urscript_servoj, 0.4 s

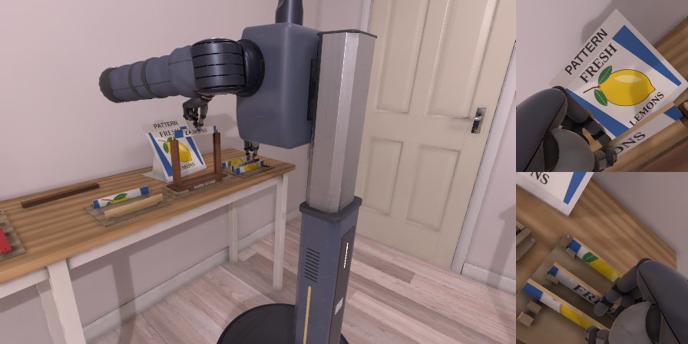R joints 1 60 -24 127 25 -67 50, 431 -293 78, 0 0 -100, 100 -3 0, 5, tips 15 32 125, 16 61 125, 6 44 74, -10 40 66, -22 39 60. L joints 82 15 -86 115 41 -100 90, 479 -31 241, 9 4 -100, -99 5 -9, 0, tips 15 -39 125, 16 -56 126, 6 -43 70, -10 -41 62, -21 -40 56. Torso joints 747. Base. Camera -405 652 435, 61 -72 -33, -76 -65 2
servoj([0.0093, 1.0427, -0.4178, 2.2240, 0.4295, -1.1646, 0.8808]) # right
rq_move(241) # right
set_thumb([0.015, 0.032, 0.125]) # right
set_index([0.016, 0.061, 0.125]) # right
set_middle([0.006, 0.044, 0.074]) # right
set_ring([-0.010, 0.040, 0.066]) # right
set_little([-0.022, 0.039, 0.060]) # right
servoj([1.4302, 0.2578, -1.5073, 2.0074, 0.7233, -1.7456, 1.5741]) # left
rq_move(255) # left
set_thumb([0.015, -0.039, 0.125]) # left
set_index([0.016, -0.056, 0.126]) # left
set_middle([0.006, -0.043, 0.070]) # left
set_ring([-0.010, -0.041, 0.062]) # left
set_little([-0.021, -0.040, 0.056]) # left
set_torso([0.747])
set_base([0.000, 0.000, 0.0000])

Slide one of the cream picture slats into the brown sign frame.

rq_move(240) # right
set_index([0.015, 0.062, 0.125]) # right
set_middle([0.006, 0.044, 0.073]) # right
set_little([-0.021, 0.039, 0.059]) # right
servoj([1.4142, 0.2569, -1.5208, 2.0029, 0.7035, -1.7364, 1.5813]) # left
set_thumb([0.016, -0.043, 0.124]) # left
set_index([0.017, -0.052, 0.125]) # left
set_middle([0.006, -0.043, 0.071]) # left
set_base([0.000, 0.000, -0.0001])
